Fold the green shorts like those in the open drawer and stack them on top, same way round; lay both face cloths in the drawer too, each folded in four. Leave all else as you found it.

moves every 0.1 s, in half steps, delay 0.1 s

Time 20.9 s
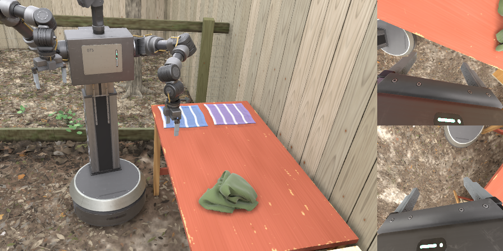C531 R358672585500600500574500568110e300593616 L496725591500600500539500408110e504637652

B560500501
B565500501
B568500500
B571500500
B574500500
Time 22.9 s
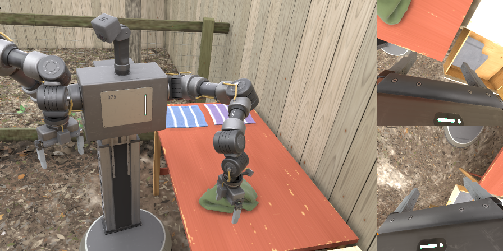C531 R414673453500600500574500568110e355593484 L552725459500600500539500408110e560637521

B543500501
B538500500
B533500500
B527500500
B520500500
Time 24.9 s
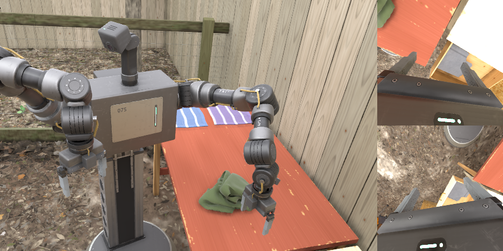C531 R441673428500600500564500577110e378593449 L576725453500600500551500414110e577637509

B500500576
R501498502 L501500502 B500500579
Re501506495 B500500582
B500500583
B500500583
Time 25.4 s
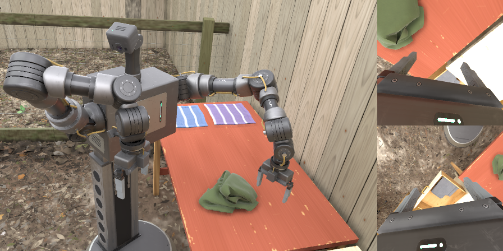C531 R476672431500600500540500591110e408593435 L600725493500600500572500431110e584637546

B500500578
B500500573
B500500567
B500500560
B500500550
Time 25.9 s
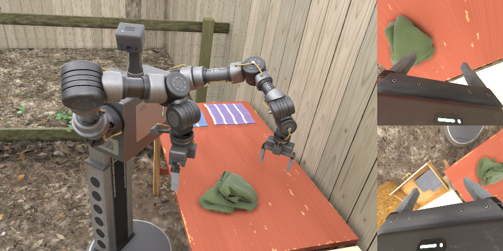C531 R507672444500600500515500599110e443594429 L611725535500600500588500452110e582637584

L499500498 B500500539
R497500499 L498500497 B500500526
R495500496 B500500515
Re495494503 L499498494
hold
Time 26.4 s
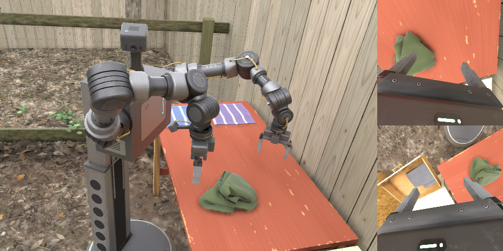C531 R519672451500600500504500600110e459594429 L612725553500600500593500462110e577637600

hold
hold
hold
B500500503
B500500512
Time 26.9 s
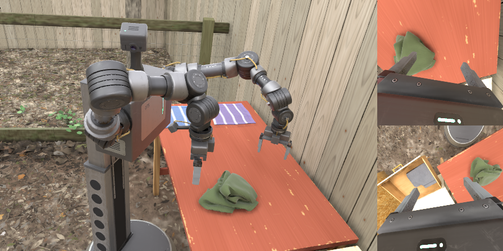C531 R519672451500600500504500600110e458593430 L612725552500600500592500462110e577637600

B500500526
B500500541
R504498507 L501500506 B500500554
L502502508 B500500564
B500500572
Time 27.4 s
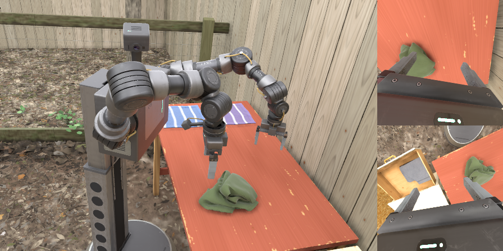C531 R532672461500600500492500600110e471593432 L611725573500600500597500474110e572637613

Re504506495 L499500503 B500500576
R500500500 B500500579
B500500579
B500500577
B500500571
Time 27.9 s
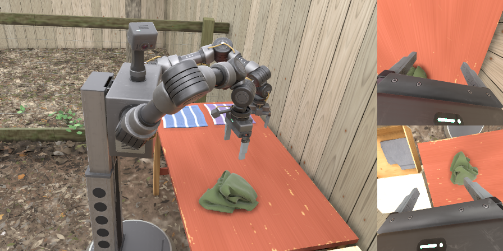C531 R555672488500600500465500594110e505594443 L600725618500600500600500501110e552637646

B500500563
B500500553
R497500495 B500500541
L500498496 B500500527
B500500513
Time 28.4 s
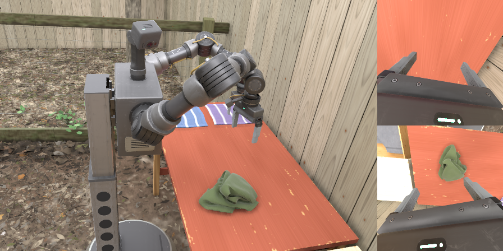C531 R566672511500600500447500585110e527594458 L585725648500600500598500521110e530637666

R500500496e494494501 L501500495
hold
L501500497
hold
hold
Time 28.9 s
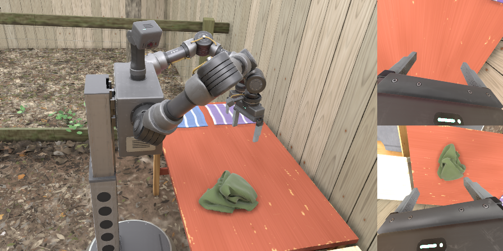C531 R566672511500600500446500584110e529593460 L584725648500600500598500522110e528637668

hold
R501500497
R502498492
R503498485502500499500
R504496475503500498500
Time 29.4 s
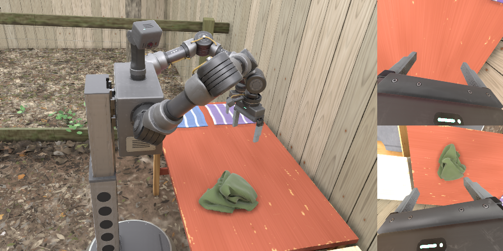C531 R566672511500600500446500584110e528593460 L584725649500600500598500522110e528637668

R506496464505502497500e476502468
R508494454507502496500e469502460
R508496447509500495500e464506451
R507498438510500494500e462514443
R506502431510500494500e458520437
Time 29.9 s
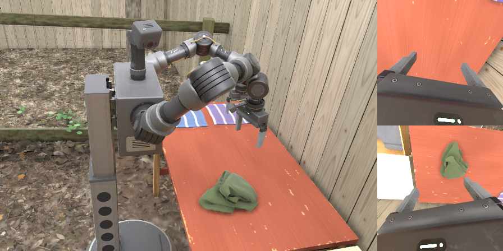C531 R568671500503600506446497584110e523594451 L584725649500600500598500522110e528637668

R503506426513498495500e452526431
R499512424515496494500e450534427
R496518423517496493500e447542422
R493528425519494493500e448554419
R489538430522492494500e448564419
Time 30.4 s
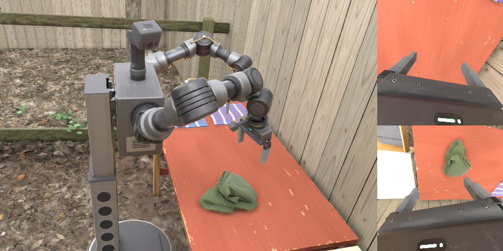C531 R569674482508598519444489582110e511602434 L584725649500600500598500522110e528637668

R486550441525488492500e452576422
R484560454527484491500e455588424
R483572468529480490500e464600431
R486580488529476490500e475612438
R487584510531472489500e487618447
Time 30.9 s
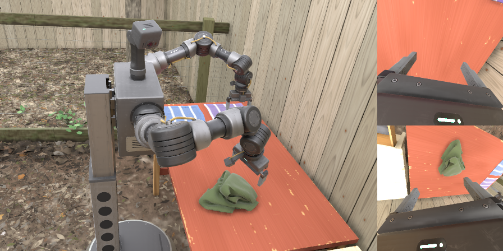C531 R565688470511590542433475570110e500622414 L584725648500600500598500522110e528637668

R487586533532468488500
R488584554533466485500e511626471
R487582573530466484500e523626484
R490572585527468486500e539620495
R494560592523470489500e551608507
